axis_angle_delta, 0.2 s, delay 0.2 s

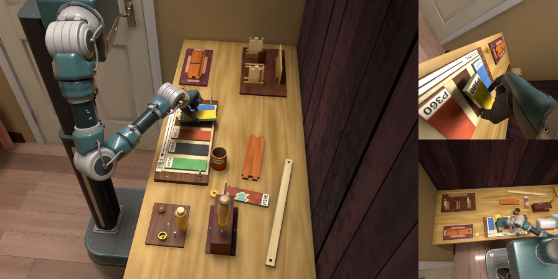R 351 61 66, 49 5 -87, -15 99 -3, 27, tips 14 18 124, 15 75 125, 6 45 63, -10 42 56, -22 42 51. Base. Camera 483 -1003 1094, -5 67 -74, 100 8 0

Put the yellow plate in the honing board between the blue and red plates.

position: -1.3 0.4 -1.7; rotation: -0.02 -0.07 -1.00 8.2; gripper: 1.1; thumb: 0.1 2.2 -0.5; index: 0.3 -2.1 -0.5; middle: 0.0 0.0 0.1; ring: 0.0 0.0 0.0; little: 0.1 -0.1 0.1
